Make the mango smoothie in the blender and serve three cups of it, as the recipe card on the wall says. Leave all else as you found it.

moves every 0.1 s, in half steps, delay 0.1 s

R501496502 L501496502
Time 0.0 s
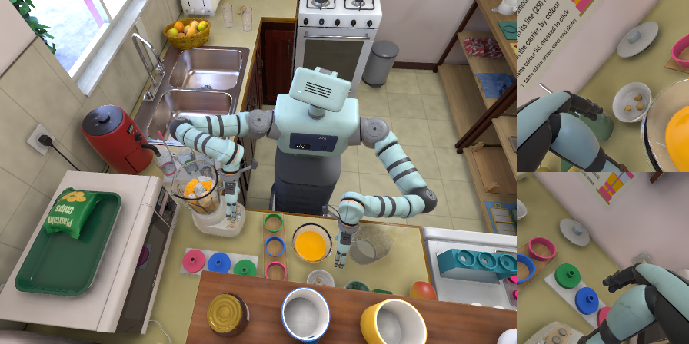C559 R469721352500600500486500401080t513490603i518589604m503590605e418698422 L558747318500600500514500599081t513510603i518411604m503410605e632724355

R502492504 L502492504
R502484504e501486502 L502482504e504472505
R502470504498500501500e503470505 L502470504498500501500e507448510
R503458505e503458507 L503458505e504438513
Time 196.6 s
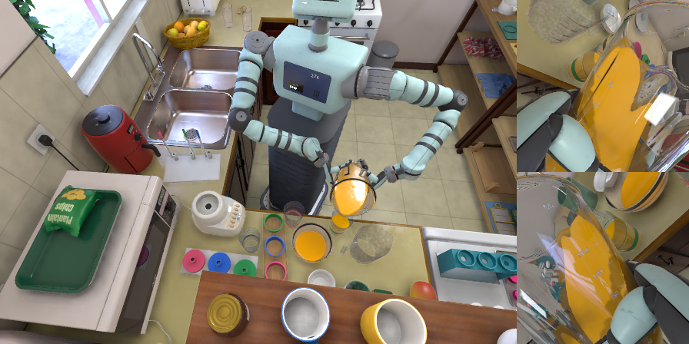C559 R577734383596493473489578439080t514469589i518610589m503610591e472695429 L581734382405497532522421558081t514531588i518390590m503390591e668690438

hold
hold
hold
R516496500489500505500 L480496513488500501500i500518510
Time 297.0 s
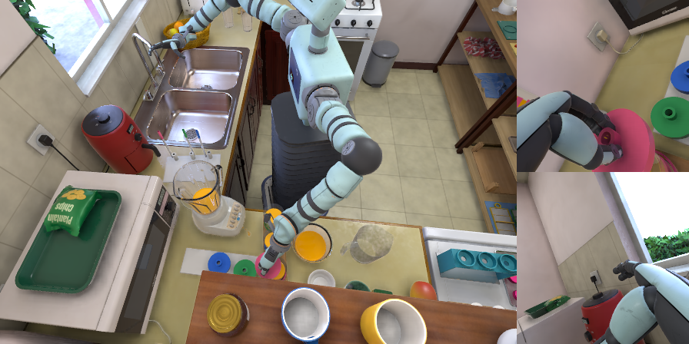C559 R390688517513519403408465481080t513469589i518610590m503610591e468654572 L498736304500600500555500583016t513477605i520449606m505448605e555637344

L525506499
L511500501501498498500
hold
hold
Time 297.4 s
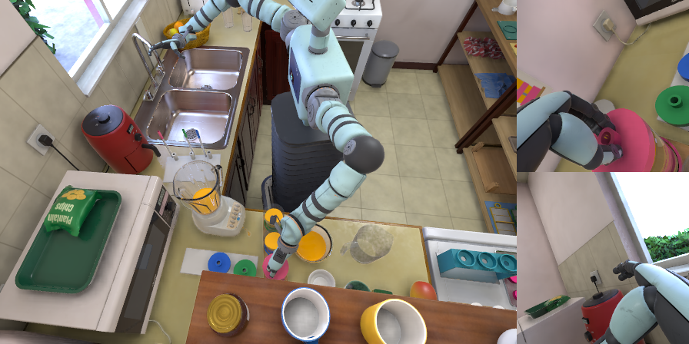C559 R390688517513519403408465481080t513469589i518610590m503610591e468654572 L503738303500600501552500586016t513477605i520449606m505448605e556636345

L501504503
L500512504t500483495m500508496
L501518503
L502522501
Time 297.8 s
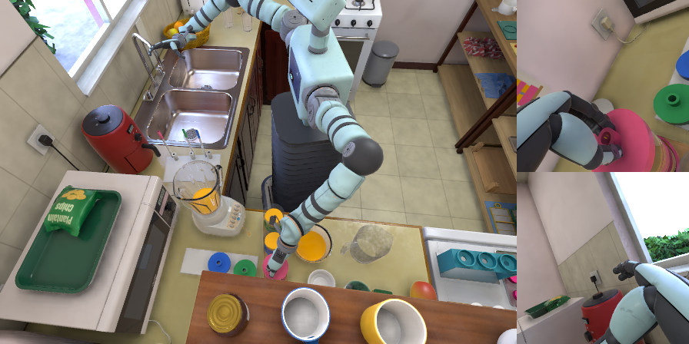C559 R390688517513519403408465481080t513469589i518610590m503610591e468654572 L502740304500600501552499585016t513477605i520449606m505448605e556638344

L502520501
L502514501
L504514502
L502516501500500500500
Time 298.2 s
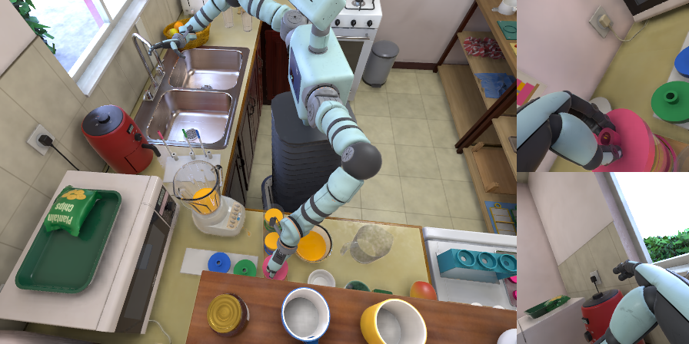C559 R390688518513519403408465481080t513469589i518610590m503610591e468654572 L502743304500600500552500586016t512477605i520449605m505448605e556641343

hold
L503516499
hold
hold
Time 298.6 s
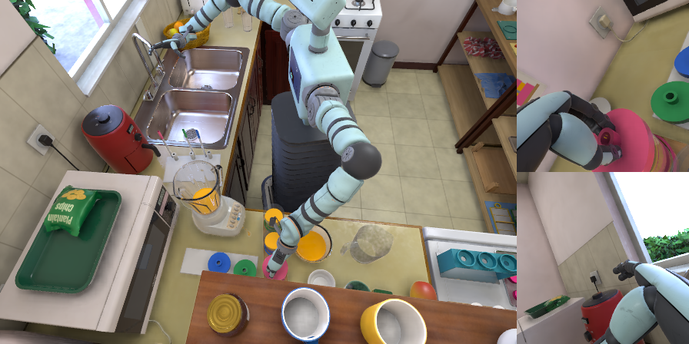C559 R390688518513519403408465481080t513469589i518610590m503610591e468654572 L502743304500600500552500586016t512476604i520449605m505448605e556641342

L503514499t501491498i499504499m500504499
L503512499t500501500i500501500m500501500
L503510499i500499500m500499500
L503506499t500502500i500498500m500498500
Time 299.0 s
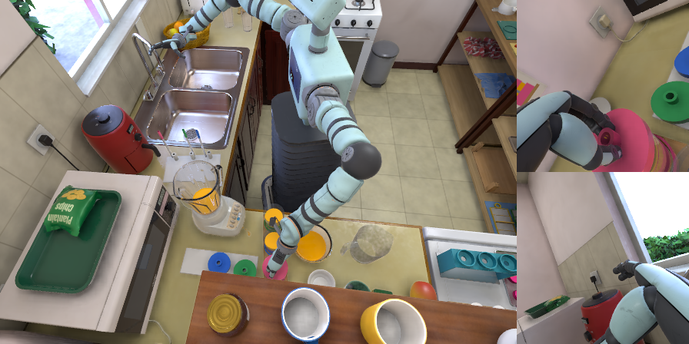C559 R390688518513519403408465481080t513469589i518610590m503610591e468654572 L502743304500600500552500586017t512477604i520449606m505448605e556641342

L503498499t500502500i500497500m500497500
L502488501t500503500i500496500m500497500
L502470501t500509500i500488500m500491500
L502454501t500511500i500487500m500489500
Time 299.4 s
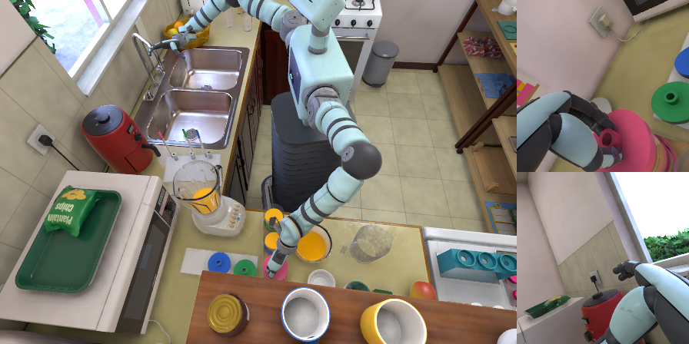C559 R390688517513519403408465481080t513469589i518610590m503610591e468654572 L502742304500600500552500586023t512480604i520445605m505444605e556640343

L498448504497504501500t501508500i500490500
L488450506497510501500t501502500i500496500m501496500
L469472505495520502500
L447500504491530505500
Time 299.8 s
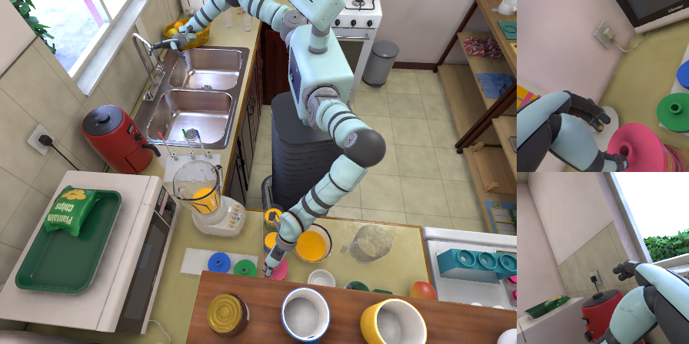C559 R390688517513519403408465481080t513469589i518610590m503610591e468654572 L501732304500600499555501584042t513489604i520434605m505435605e556633347

L424528502488534507500
L407546505485536508500
L396552510487528509500
L391552515490518506500
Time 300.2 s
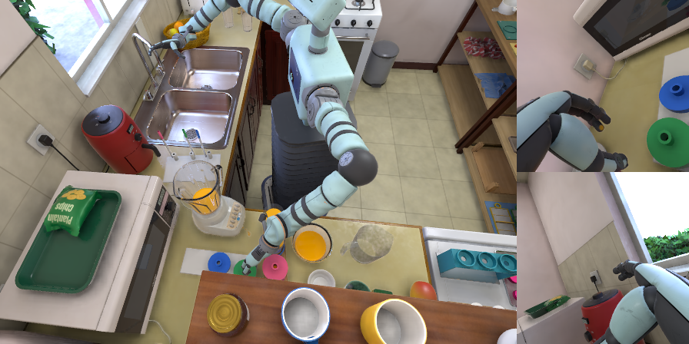C559 R390688517513519403408465481080t513469589i518610590m503610591e468654572 L482739305493599490575512565041t513487604i520434606m506435605e554644341

L392550522499510502500
L395546530506502496500e432590490
L408540531511500492500
L425534531514500489500
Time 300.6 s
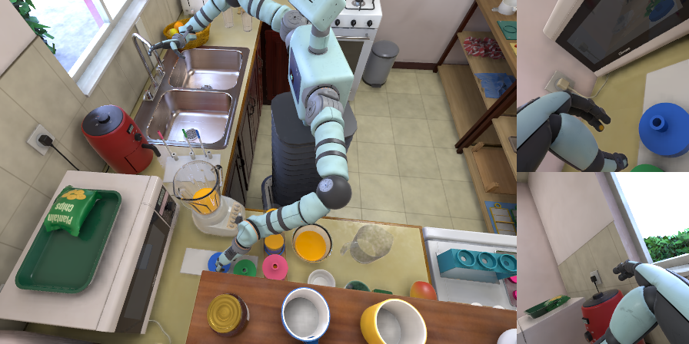C559 R390688517513519403408465481080t513469589i518610590m503610591e468654572 L458751310494599492579510561040t513487604i520434606m506435605e543667336

L450522525511500490500
L473510516507500494500
L490502506
L501498503
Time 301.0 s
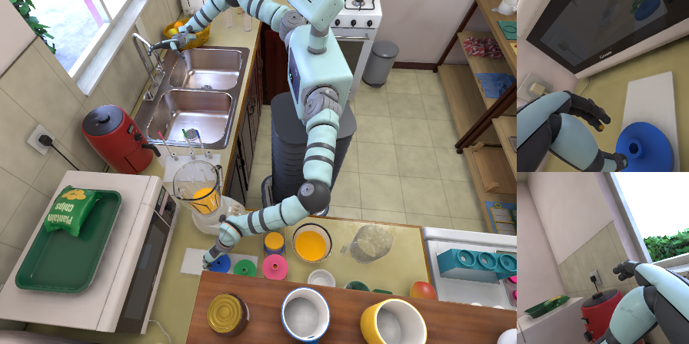C559 R390688517513519403408465481080t513469589i518610590m503610591e468654572 L448756314500600499579500561040t513487604i520434606m506435605e532675337

L504498502500500500500
hold
hold
hold
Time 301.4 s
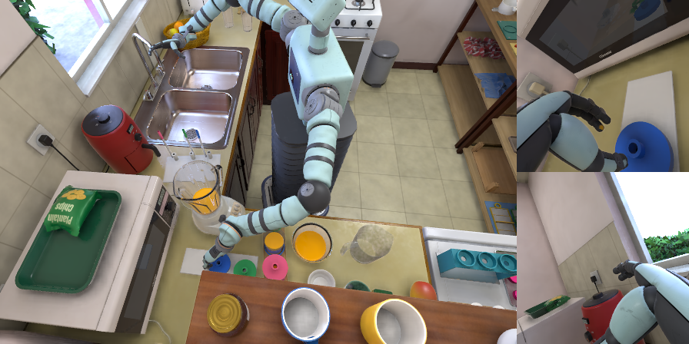C559 R390688517513519403408465481080t513469589i518610590m503610591e468654572 L448756314500600500579500561040t513487604i520434606m506435605e531675337

L501496503
L503502504
L504512502
L504526502
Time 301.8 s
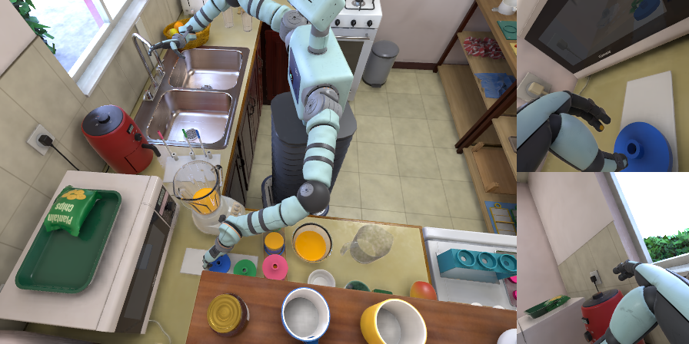C559 R390688517513519403408465481080t513469589i518610590m503610591e468654572 L448756314500600500579500561040t513487604i520434606m506435605e531676337

L502538501
L502542501
L503540499
L502534501
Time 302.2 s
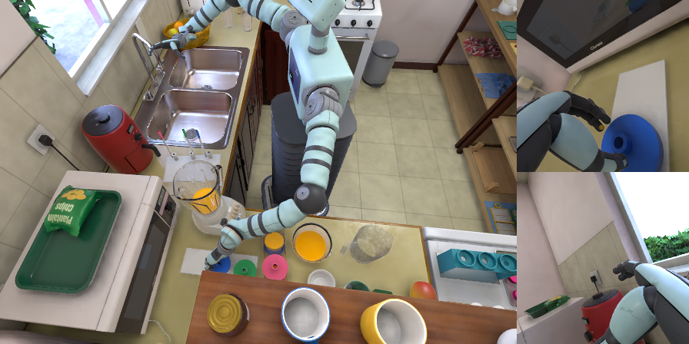C559 R390688517513519403408465481080t513469589i518610590m503610591e468654572 L448766314501600500579500561040t513487604i520434606m506435605e529681338

L501522503
L504510502
L504502502
hold
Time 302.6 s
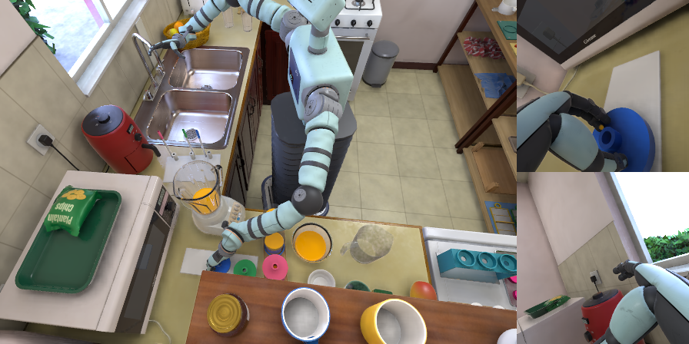C559 R390688517513519403408465481080t513469589i518610590m503610591e468654572 L448771314500600500579500561040t513487604i520434606m506435605e528685339

hold
Lt500494500i500506500m500505500
hold
Lt500494500i500506500m500505500
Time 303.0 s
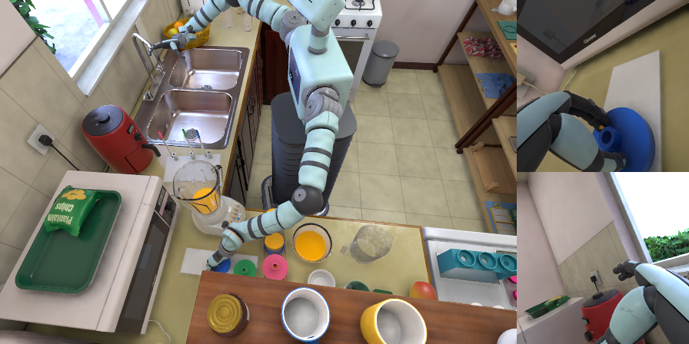C559 R390688517513519403408465481080t513469589i518610590m503610591e468654572 L448771314500600500579500561036t513485605i520437606m506437605e528686339

Lt500495500i500506500m500505500
Lt500496500i500506500m500505500
Lt500496500i500506500m500505500
Lt500496500i500506500m500506500
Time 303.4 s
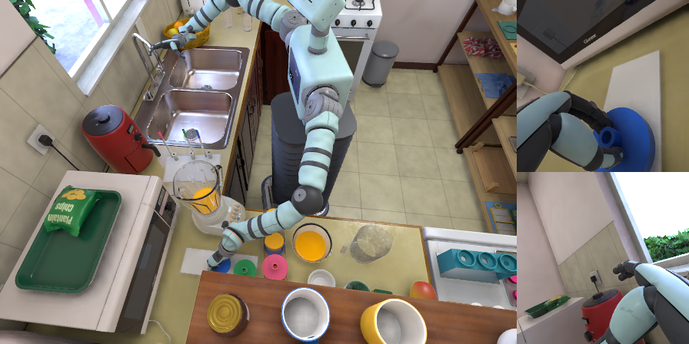C559 R390688517513519403408465481080t513469589i518610590m503610591e468654572 L448771314500600500579500561023t513479605i520444606m506443605e528686339

Lt500496500i500506500m500505500
Lt500501500i500501500m500506500
Lt500496499i499503499m500502499
Lt501489497i499505498m499503498
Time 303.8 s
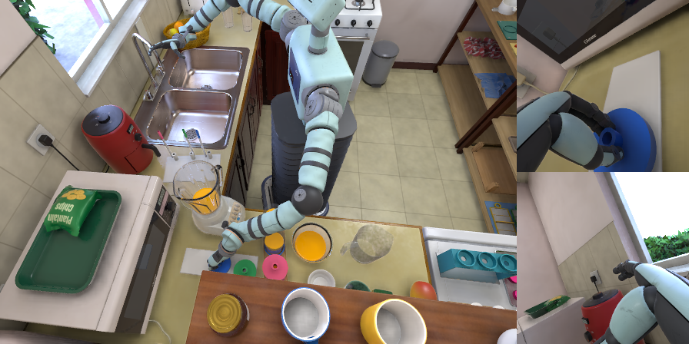C559 R390688517513519403408465481080t513469589i518610590m503610591e468654572 L448771314500600500579500561019t513479605i521447606m506448606e528686339

Lt501483495i499507497m499504497
Lt501487497i499506498
Lt501487497i499507498m500505498
Lm500506498
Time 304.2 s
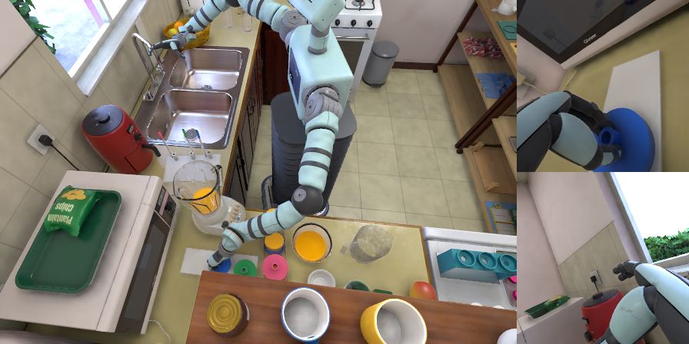C559 R390688517513519403408465481080t513469589i518610590m503610591e468654572 L448771314500600500579500561016t513476604i521448605m505447605e528686339

hold
Lt501487496i498508498
L502492501
L504484502t501486496
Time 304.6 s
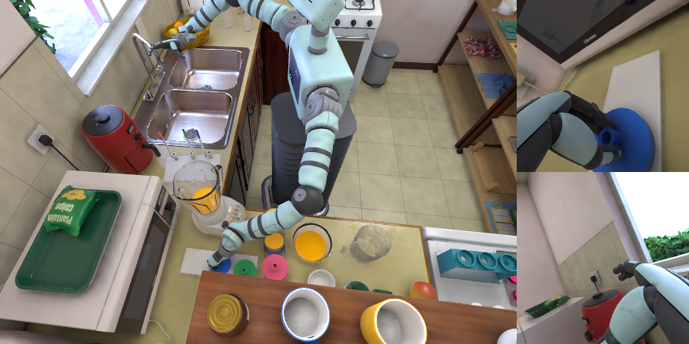C559 R390688517513519403408465481080t513469589i518610590m503610591e468654572 L448771314500600500579500561016t513476604i521448606m505447605e528686339

L508468502
L514450502500498500500
L526434501t502485496i498509497m500507497
L536424504500498500500t502484495
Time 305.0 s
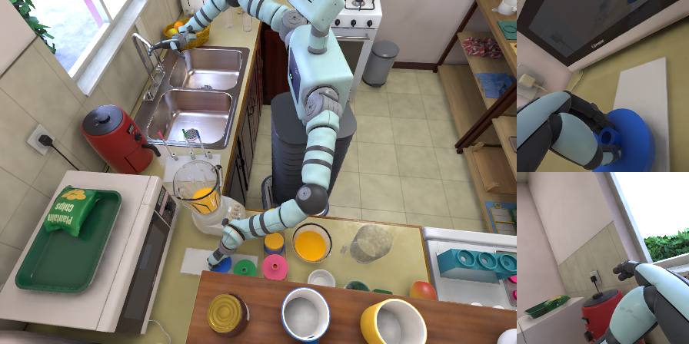C559 R390688517513519403408465481080t513469589i518610590m503610591e468654572 L450763314500600500579500562016t513476604i520448606m505447605e531681338

L553420510i498510497
L575418516502498501500
L589422522502496501500
L601434530501496498500
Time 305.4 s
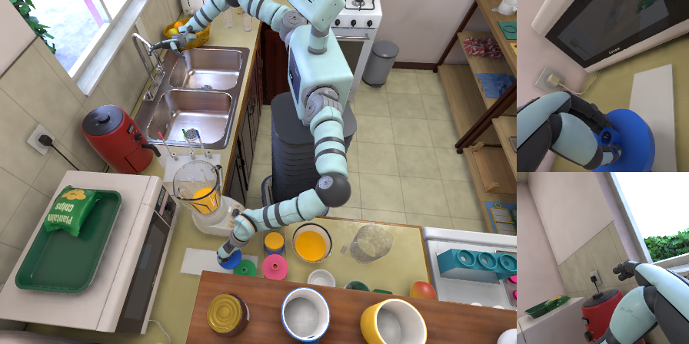C559 R390688517513519403408465481080t513469589i518610590m503610591e468654572 L464746316499600499578501563016t513476604i520448606m505448605e543664336

L611448537501496498500
L615462542
L611478542501498498500
L601496539503496499500e540450532
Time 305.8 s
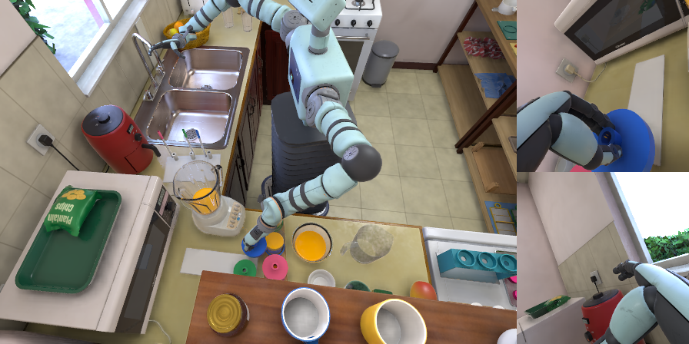C559 R390688517513519403408465481080t513469589i518610590m503610591e468654572 L487736324500600499576501565016t513476604i520448606m505448605e556642342

L580506531
L552510520
L529508509
hold
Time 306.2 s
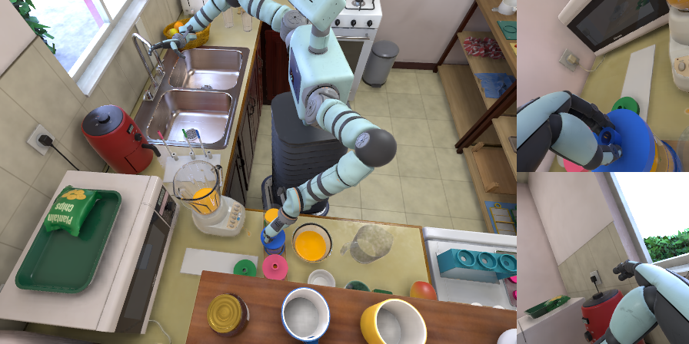C559 R390688517513519403408465481080t513469589i518610590m503610591e468654572 L502737330500600500575500566016t513476604i520448606m505448605e563634347

hold
hold
hold
L505504503502500505500
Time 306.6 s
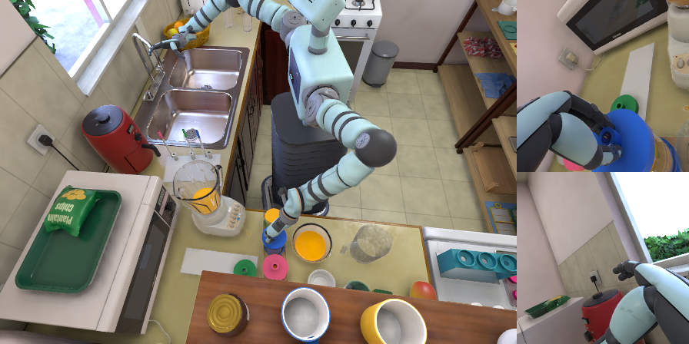C559 R390688517513519403408465481080t513469589i518610590m503610591e468654572 L502738330500600500575500566016t513476604i520448606m505448605e563634348

L507512503503500508500
L505518503502500505500
L504524502
L502520501502500501500
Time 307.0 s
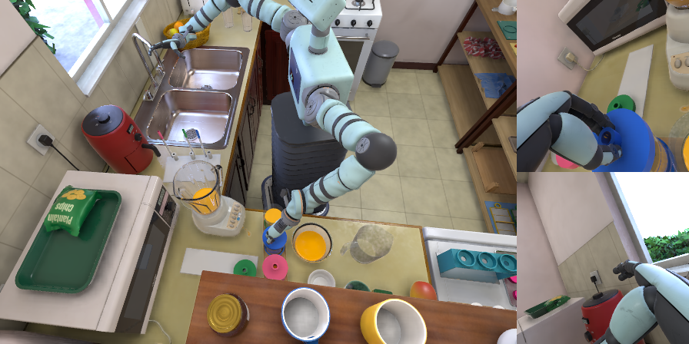C559 R390688517513519403408465481080t513469589i518610590m503610591e468654572 L503741330496600502575502566016t513476604i520448606m505448605e564636346

L502514501
L504514502
L503516499
L503516499
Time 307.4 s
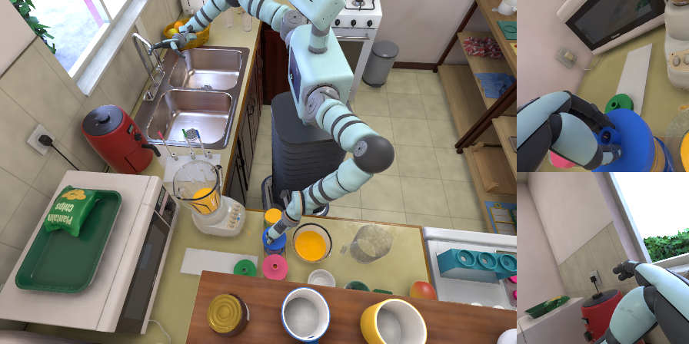C559 R390688518513519403408465481080t513469589i518610590m503610591e468654572 L503743330496600502575502566016t513476604i520448606m505447605e563638345

hold
hold
Lt501492498i499505499m500504499
L503514499t500499500i500501500m500501500
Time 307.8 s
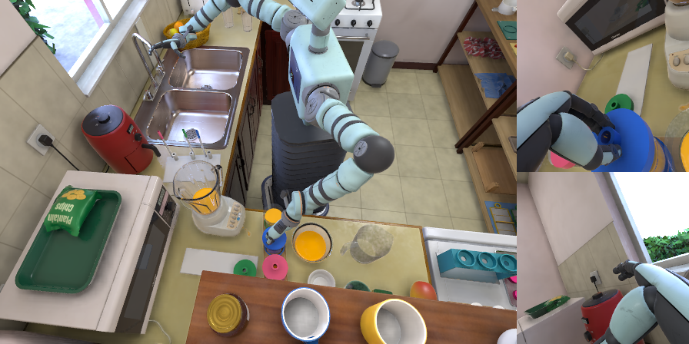C559 R390688518513519403408465481080t513469589i518610590m503610591e468654572 L503743330495600502575502566016t513476604i520448606m505447605e563638345

L503510499t500501500i500499500m500499500
L503506499t500502500i500498500m500498500
L503498499t500503500i500497500m500497500
L504488500t500503500i500496500m500497500
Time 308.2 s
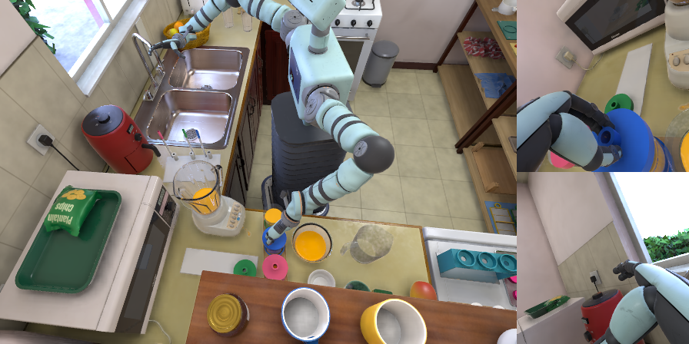C559 R390688517513519403408465481080t513469589i518610590m503610591e468654572 L503743330496600502575502566019t512477604i520447606m505446605e563638345

L504470500t500509500i500488499m500491500
L502452501t500510500i500488499m500490500
L498444499497498501500t500507500i500491499
L490448493496496503500t500503500i500497500
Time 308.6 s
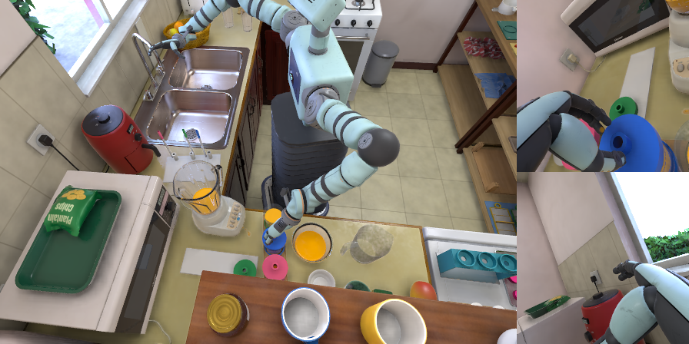C559 R390688517513519403408465481080t513469589i518610590m503610591e468654572 L503736330496600502575502566038t512486604i520435605m505437605e565634348

L474468476495490502500
L454492461493482501500
L442522446491474500500
L433548437489468499500
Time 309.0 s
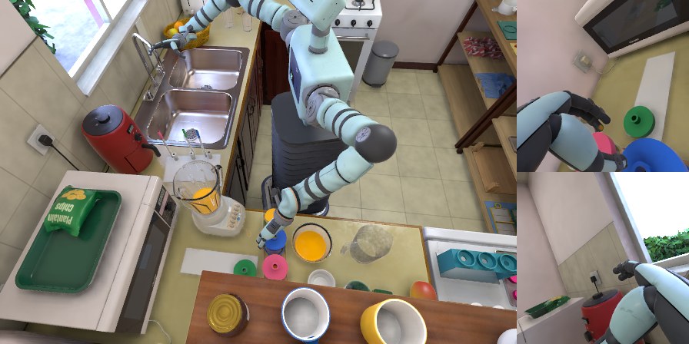C559 R390688518513519403408465481080t513469589i518610590m503610591e468654572 L495732323495600497567505574041t512487604i520434605m505434605e562632349

L430568438494464495500
L433576446497464492500
L441572461500468491500
L448562475502474490500
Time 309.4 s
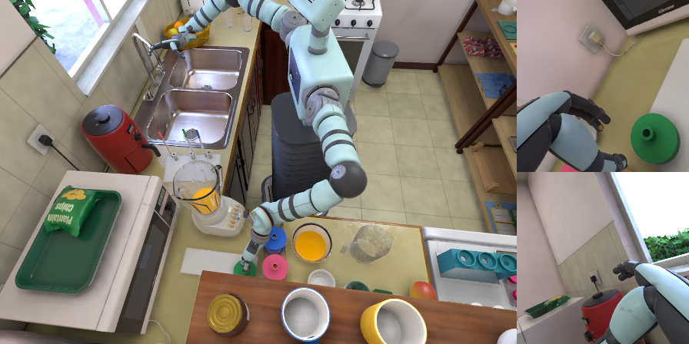C559 R390688517513520403408465481080t513469589i518610590m503610591e468654572 L480747310502600494546504589041t512487604i520434605m505434605e550654338

L462542486503484493500
L478522496502492496500
L491508500
hold
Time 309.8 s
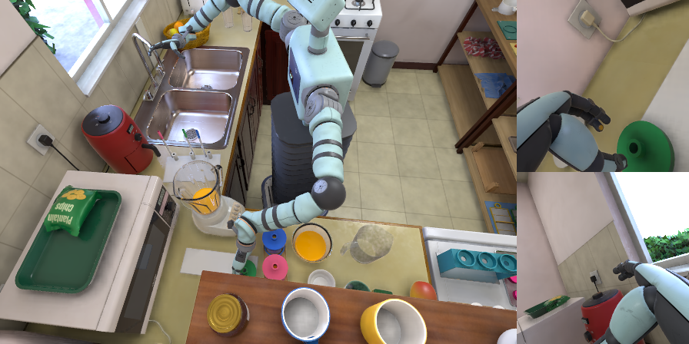C559 R390688517513519403408465481080t513469589i518610590m503610591e468654572 L473756307507600498536500593041t512487604i520434605m505434605e540668336

L502498501
hold
hold
hold
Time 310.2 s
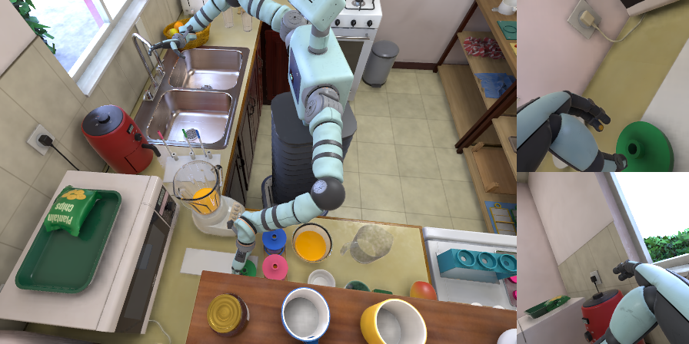C559 R390688517513519403408465481080t513469589i518610590m503610591e468654572 L473756307507600497536500593041t512487604i520434605m505434605e540669336

hold
hold
L502498501
hold
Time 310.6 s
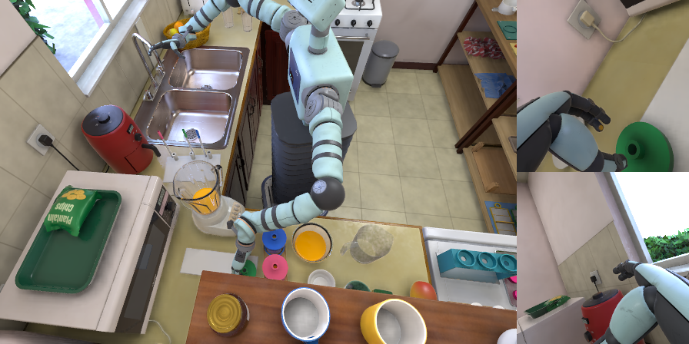C559 R390688517513519403408465481080t513469589i518610590m503610591e468654572 L472756307507600497536500593041t512487604i520434605m505434605e540669336

hold
hold
L504506502
L504520502
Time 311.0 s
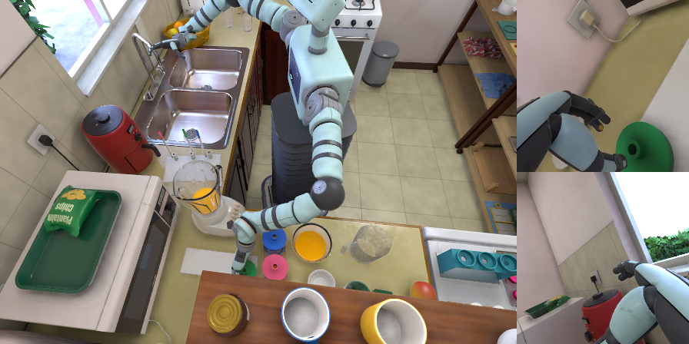C559 R390688517513519403408465481080t513469589i518610590m503610591e468654572 L472756307507600497536500593041t512487604i520434605m505434605e540669336

L506534501
L507542499
L506542501500498500500
L506536501
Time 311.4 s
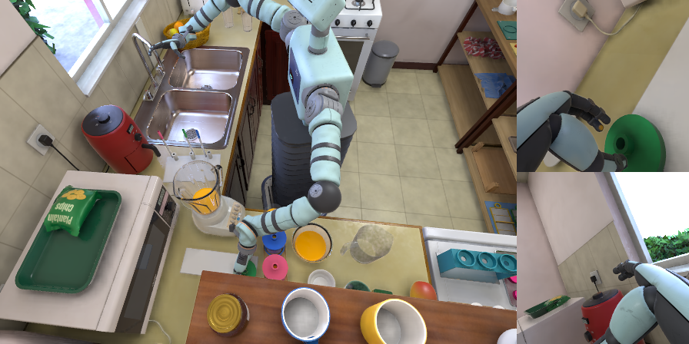C559 R390688517513519403408465481080t513469589i518610590m503610591e468654572 L473765307507600497536500593041t512487604i520434605m505434605e538674336

L504526500
L504518502e492510503
hold
L502498501
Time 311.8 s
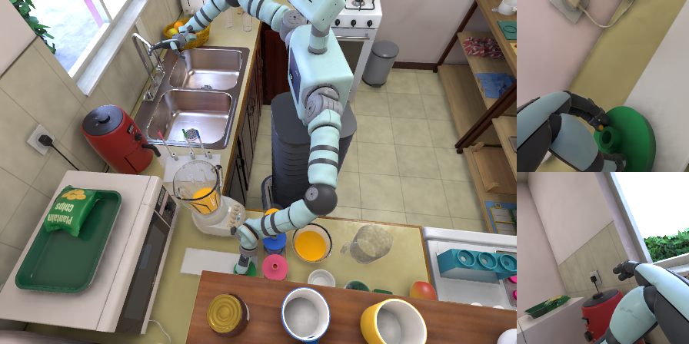C559 R390688517513519403408465481080t513469589i518610590m503610591e468654572 L474771307507600497536500593041t512487604i520434605m505434605e537679336

hold
hold
Lt500497500i500503500m500503500
Lt500494500i500505500m500505500
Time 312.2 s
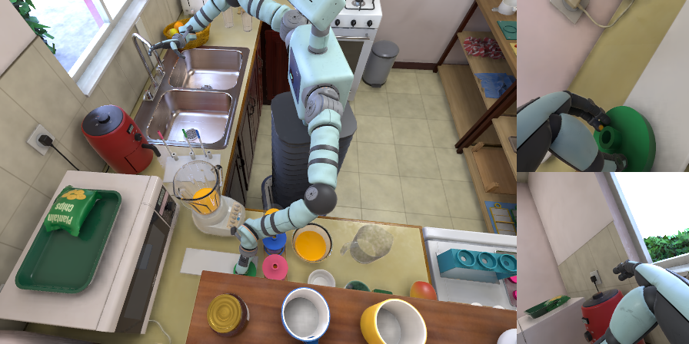C559 R390688517513519403408465481080t513469589i518610590m503610591e468654572 L474771307507600497536500593041t512487604i520434605m505434605e536679336

Li500505500
Lt500496500i500505500m500505500
Lt500496500i500505500m500505500
Li500505500m500505500
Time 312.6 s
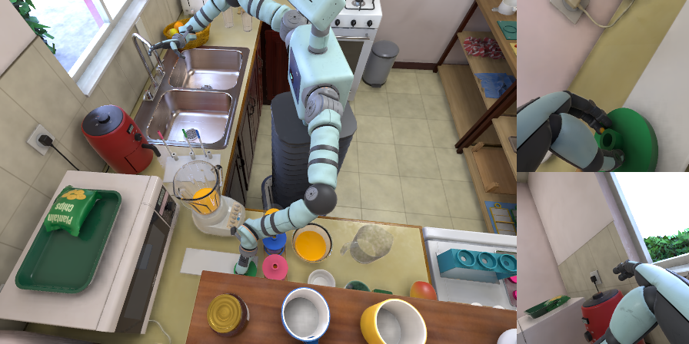C559 R390688517513519403408465481080t513469589i518610590m503610591e468654572 L474771307507600497536500593031t512482604i520439605m505439605e536679336

Lt500502500i500505500m500505500
Li500505500m500505500
Li500505500m500505500
Li500506500m500505500
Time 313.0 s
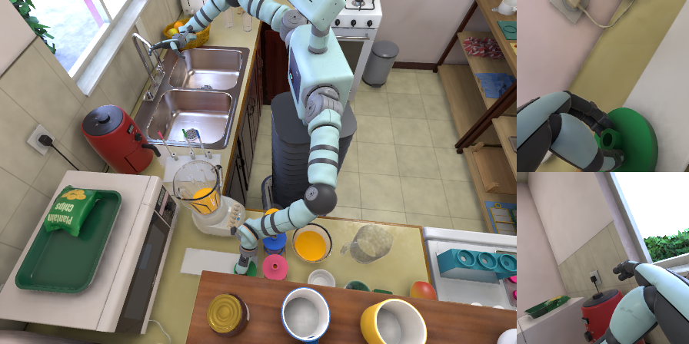C559 R390688517513519403408465481080t513469589i518610590m503610591e468654572 L474771307507600497536500593025t512482604i520444605m505445605e536679336

Li500506500m500505500
Li500506500m500505500
Li500506500m500505500
Li500507500m500505500
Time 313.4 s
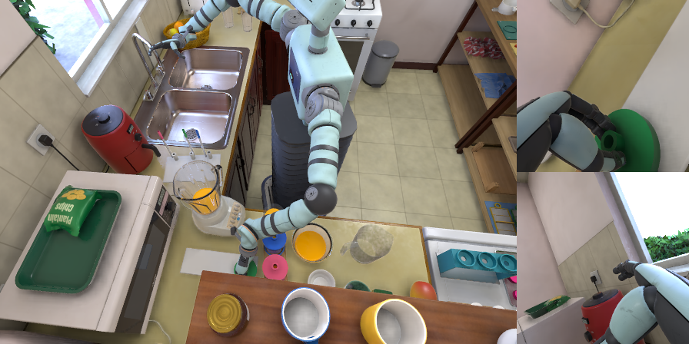C559 R390688517513519403408465481080t513469589i518610590m503610591e468654572 L474771307507600497536500593021t512484604i520451606m505452605e536679336

Lt501498500m500501499
Lt501490499i499503498m500502498
Lt501483497i498505497m500504497
Lt502479495i498506496m500506497
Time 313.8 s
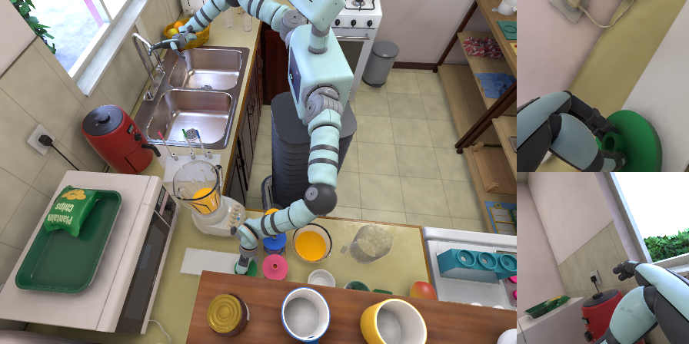C559 R390688517513519403408465481080t513469589i518610590m503610591e468654572 L474771307507600497536500593018t512485605i520454606m505454605e536679336

Lt502481496i498508496
L502498501t502481496i498510496m499508497
Li497511496
hold
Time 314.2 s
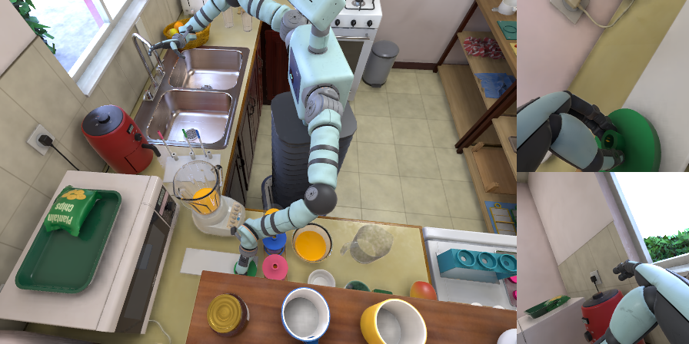C559 R390688517513519403408465481080t513469589i518610590m503610591e468654572 L474771307507600497536500593016t512482604i521453606m505454605e536679336

hold
L502490501500502500500
L503480504500504500500
L504462506500510500500
